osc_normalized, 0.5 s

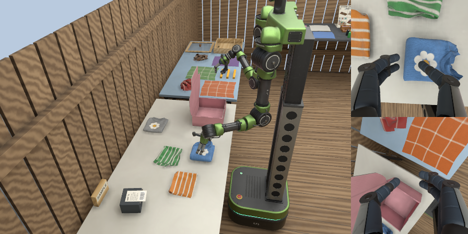R 409 -487 273, 37 -8 -92, -81 -51 -28, 40, tips 0 -29 146, 12 28 146, -12 28 147. L 431 332 101, 31 0 -95, 0 -100 0, 39, tips 0 27 144, 12 -28 146, -12 -29 146. Base. Camera 167 1668 1299, 24 -79 -56, -97 -25 -7

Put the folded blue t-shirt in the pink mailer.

[0.000, 0.000, 0.000, 0.000, 0.000, 0.000, 0.38, 0.000, 0.000, 0.000, 0.000, 0.000, 0.000, 0.000, 0.000, 0.000, -0.001, 0.002, -0.321, 0.000, 0.022, 0.001, 0.34, 0.000, 0.022, 0.007, 0.000, -0.012, 0.002, 0.000, -0.012, 0.002, 0.000, 0.000, 0.000]
